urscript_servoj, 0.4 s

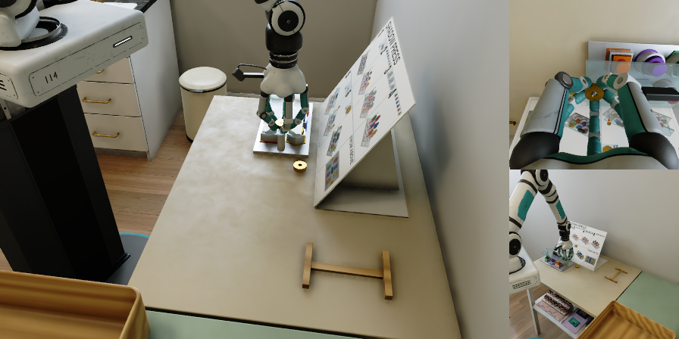R joints -36 41 110 0 29 -23, 460 292 869, 0 0 -100, 51 86 0, 26, tips 0 -20 146, 19 -7 146, 12 17 147, -12 17 147, -20 -6 147. Torso joints 745. Base. Camera 834 -488 1418, -39 68 -62, 87 49 -1
servoj([-0.6290, 0.7095, 1.9171, -0.0042, 0.5103, -0.3995])
rq_move(214)
set_thumb([0.000, -0.020, 0.146])
set_index([0.019, -0.007, 0.146])
set_middle([0.012, 0.017, 0.147])
set_ring([-0.012, 0.017, 0.147])
set_little([-0.020, -0.006, 0.147])
set_torso([0.745])
set_base([0.000, 0.000, 0.0000])

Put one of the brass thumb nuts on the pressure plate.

servoj([-0.6289, 0.7151, 1.9139, -0.0064, 0.5125, 0.4692])
rq_move(238)
set_thumb([0.000, -0.011, 0.142])
set_index([0.009, -0.003, 0.141])
set_middle([0.002, 0.008, 0.141])
set_ring([-0.005, 0.007, 0.141])
set_little([-0.006, -0.004, 0.140])
set_base([0.000, 0.000, -0.0003])
